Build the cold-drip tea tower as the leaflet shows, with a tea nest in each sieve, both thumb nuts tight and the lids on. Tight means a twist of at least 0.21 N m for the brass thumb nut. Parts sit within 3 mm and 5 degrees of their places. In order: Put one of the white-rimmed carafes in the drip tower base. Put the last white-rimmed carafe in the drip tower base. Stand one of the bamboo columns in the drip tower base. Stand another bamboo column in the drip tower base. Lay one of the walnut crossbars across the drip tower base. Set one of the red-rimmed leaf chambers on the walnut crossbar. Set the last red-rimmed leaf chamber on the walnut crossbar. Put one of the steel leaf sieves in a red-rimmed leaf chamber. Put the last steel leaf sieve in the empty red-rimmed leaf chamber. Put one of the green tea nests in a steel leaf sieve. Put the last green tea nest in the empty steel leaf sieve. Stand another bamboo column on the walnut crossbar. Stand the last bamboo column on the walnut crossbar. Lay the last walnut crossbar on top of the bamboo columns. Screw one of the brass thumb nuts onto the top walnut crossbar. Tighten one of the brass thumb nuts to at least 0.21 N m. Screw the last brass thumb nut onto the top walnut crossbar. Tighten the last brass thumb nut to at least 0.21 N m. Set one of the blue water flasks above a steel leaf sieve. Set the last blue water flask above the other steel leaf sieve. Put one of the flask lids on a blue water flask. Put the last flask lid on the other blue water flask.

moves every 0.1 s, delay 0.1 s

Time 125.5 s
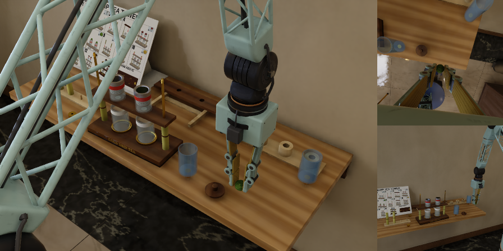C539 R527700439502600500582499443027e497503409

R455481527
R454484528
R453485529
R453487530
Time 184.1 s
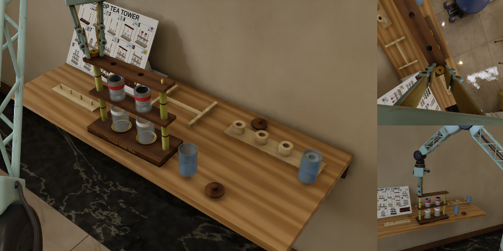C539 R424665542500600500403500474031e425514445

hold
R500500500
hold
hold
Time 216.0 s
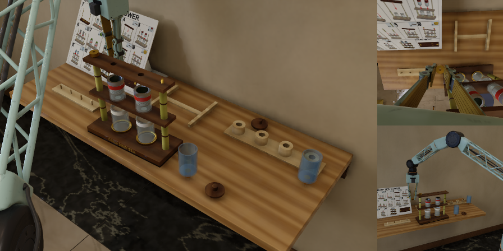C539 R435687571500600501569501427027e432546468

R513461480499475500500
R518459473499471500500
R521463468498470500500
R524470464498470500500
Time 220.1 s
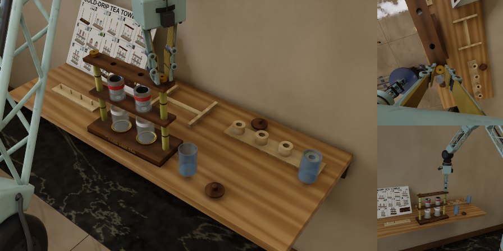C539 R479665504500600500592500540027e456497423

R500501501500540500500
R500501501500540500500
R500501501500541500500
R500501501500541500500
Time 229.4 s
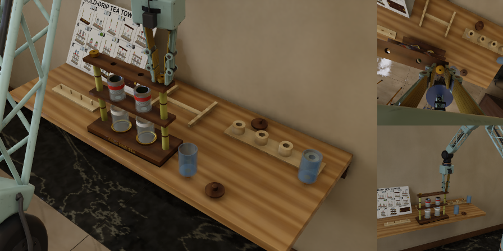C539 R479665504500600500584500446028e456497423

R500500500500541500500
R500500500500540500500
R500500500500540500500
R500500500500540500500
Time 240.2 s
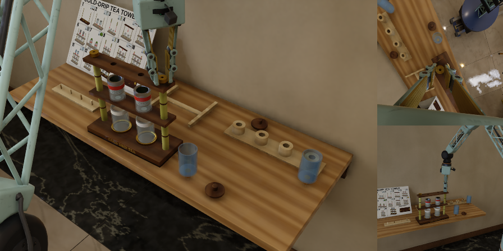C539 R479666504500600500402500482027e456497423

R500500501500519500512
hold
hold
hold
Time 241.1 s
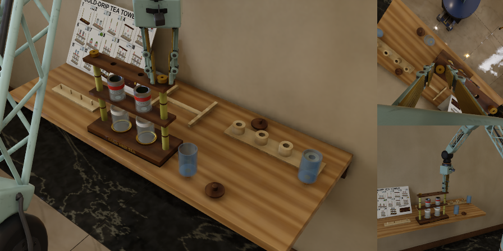C539 R479666504500600500400500503039e456498423

R500500500500459500500
R500500500500459500500
R500500500500459500500
R500500499500460500500
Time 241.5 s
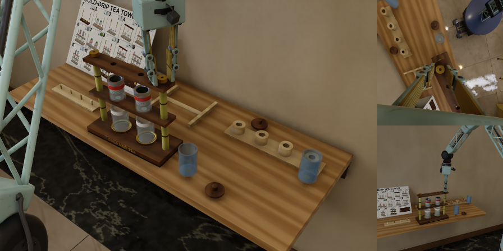C539 R479666504500600500416500445039e456498423

R500500499500460500500
R500500500500460500500
R500500500500459500500
R500500500500459500500
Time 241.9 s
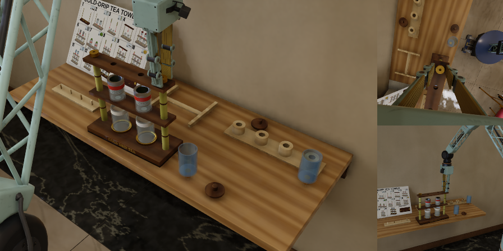C539 R479666504500600500456500410039e456497423

R500500500500460500500
R500500500500460500500
R500500500500460500500
R500500500500460500500
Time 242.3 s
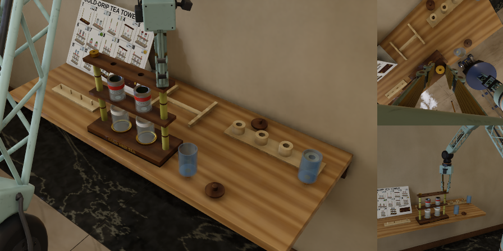C539 R479666504500600500524500403039e456497423

R500500500500460500500
R500500500500459500500
R500500500500459500500
R500500500500460500500
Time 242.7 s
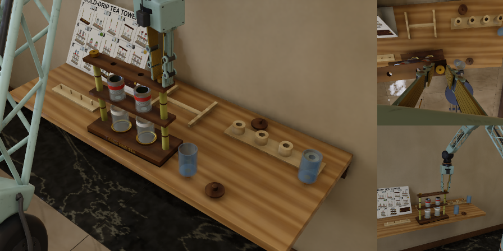C539 R479665504500600500576501435039e456497423

R500500500500460499500
R500500500500460499500
R500500500500460500500
R500500500500460500500
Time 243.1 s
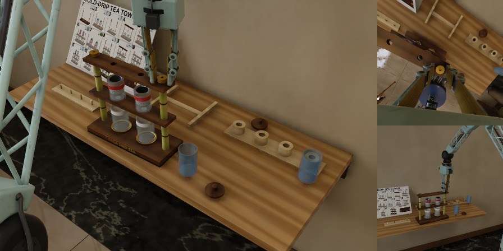C539 R479666504500600500600500490039e456497423

R500500500500460500500
R499500500500459500500
R500500500500459500500
R500500500500460500500
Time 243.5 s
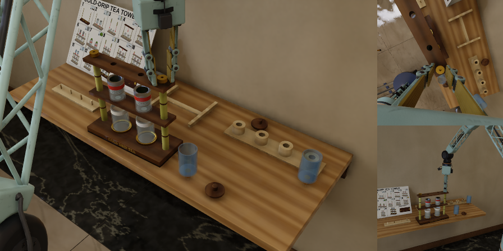C539 R479666504500600500587500550039e456497423

R500500500500460500500
R500500500500460500500
R500500500500460499500
R501500500500460499500
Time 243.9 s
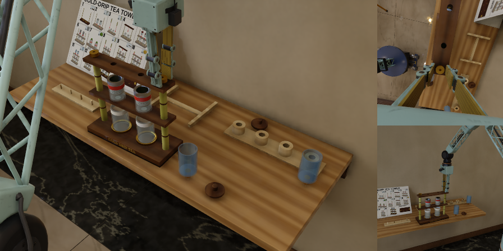C539 R479666504500600500549500587039e456497423

R500500500500459500500
R500500500500460500500
R500500500500460500500
R500500500500460500500
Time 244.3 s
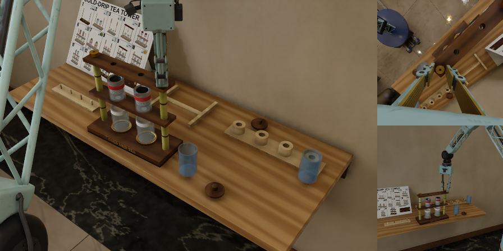C539 R479666504500600500482500598039e456497423

R500500500500460500500
R500500500500466500500
R500500500500481500500
hold
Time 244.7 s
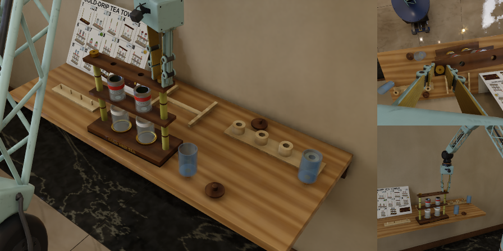C539 R479666504500600500437500578039e456497423

hold
R500500500500501500479
hold
hold
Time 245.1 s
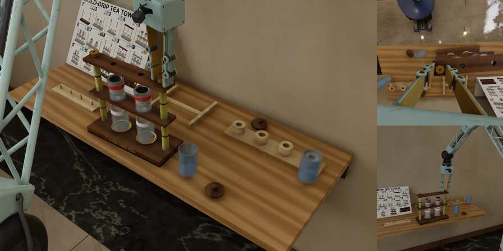C539 R479666504500600500433500574039e456497423

hold
hold
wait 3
R500500500500517500500
R500500500500534500500
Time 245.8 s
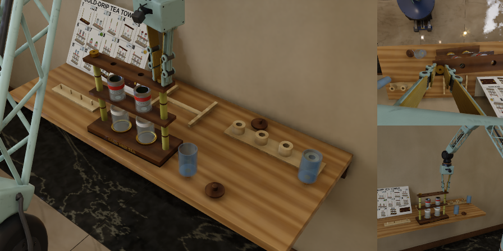C539 R479666504500600500433500575027e456497423

R500500500500541500500
R500500500500541500500
R500500500500540500500
R500500500500540500500
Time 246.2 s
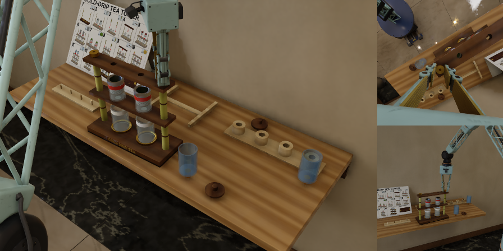C539 R479666504500600500484500599027e456497423

R500500500500540500500
R500500500500541500500
R500500501500541500500
R500500501500540500500
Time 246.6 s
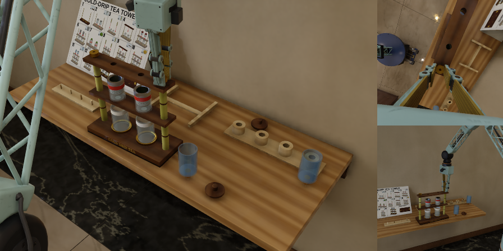C539 R479666504500600500551500586027e456498423

R500500501500540500500
R500500500500540500500
R500500501500541500500
R500500501500541500500
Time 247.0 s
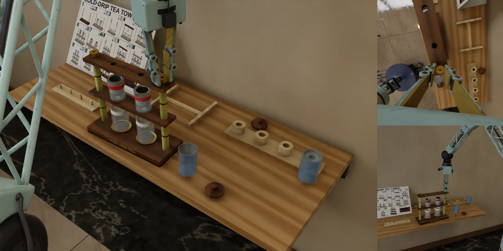C539 R479666504500600500587500549027e456498423

R500500501500540500500
R500500501500540500500
R500500501500540500500
R500500501500541500500
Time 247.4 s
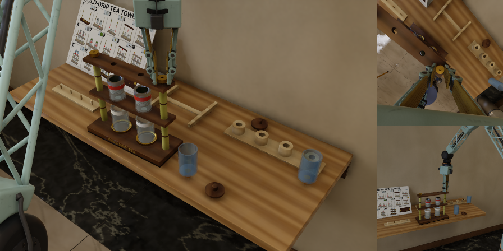C539 R479666504500600500599500489027e456498424

R500500501500541500500
R500500501500540500500
R500500501500540500500
R500500501500541500500
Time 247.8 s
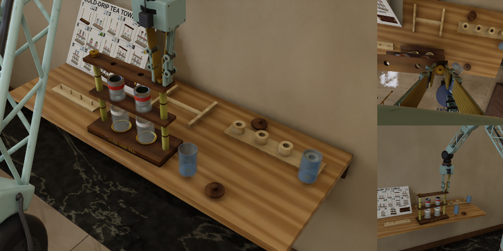C539 R479666504500600500575500434027e456498424

R500500501500541500500
R500500500500540500500
R500500500500540500500
R500500500500540500500
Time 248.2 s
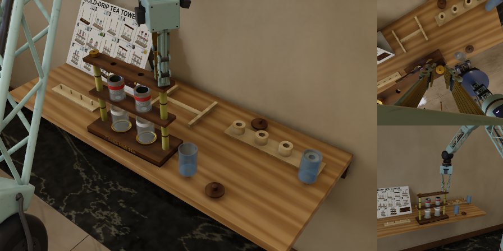C539 R479666504500600500515500401027e456498424

R500500500500540500500
R500500500500541500500
R500500500500541500500
R500500500500540500500
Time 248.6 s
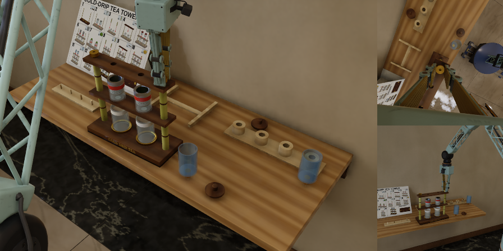C539 R479666504500600500455500411027e456498423

R500500500500540500500
R500500500500541500500
R500500500500541500500
R500500500500540500500
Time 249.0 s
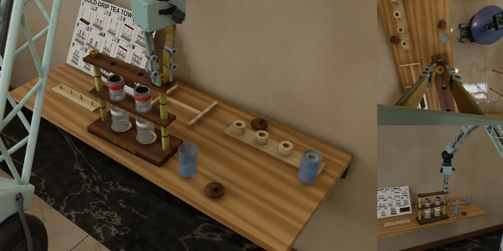C539 R479666504500600500412500453027e456498423

R500500500500540500500
R500500500500534500515
R500500500500518500512
R500500500500505500500
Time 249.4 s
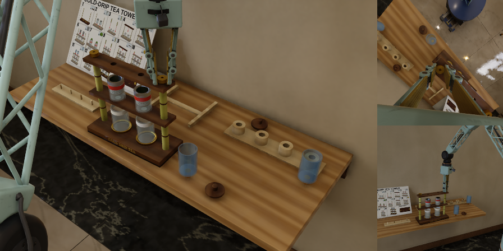C539 R479666504500600500400500502027e456498423

hold
hold
hold
hold
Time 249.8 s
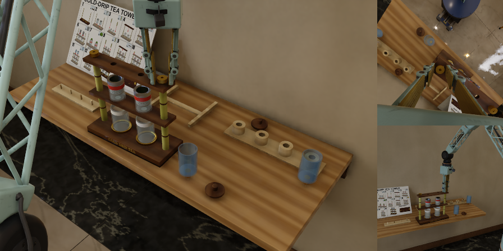C539 R479666504500600500400500506039e456498423

hold
R500500500500483500500
R500500500500466500500
R500500500500459500500
R500500500500459500500
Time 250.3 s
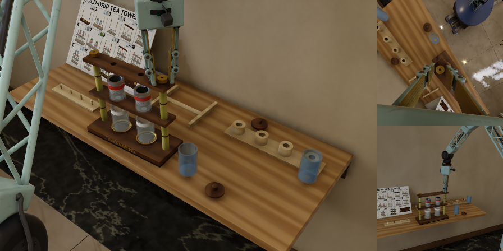C539 R479666504500600500404500473039e456498423

R500500500500460500500
R500500500500460500500
R500500500500459500500
R500500500500459500500
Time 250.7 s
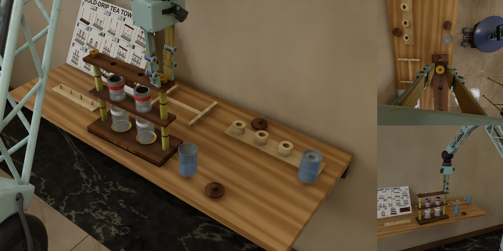C539 R479666504500600500443500418039e456498423

R500500500500460500500
R500500500500460500500
R500500500500460500500
R500500500500460500500
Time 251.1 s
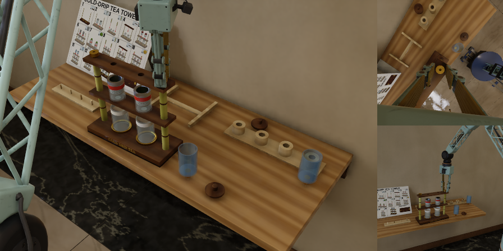C539 R479666504500600500501500400039e456498423

R500500500500460500500
R500500500500459500500
R500500500500459500500
R500500500500460500500
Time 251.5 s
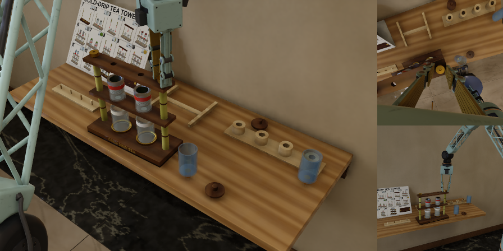C539 R479666504500600500553500415039e456498423

R500500500500460500500
R500500500500460499500
R500500500500460499500
R500500500500460500500
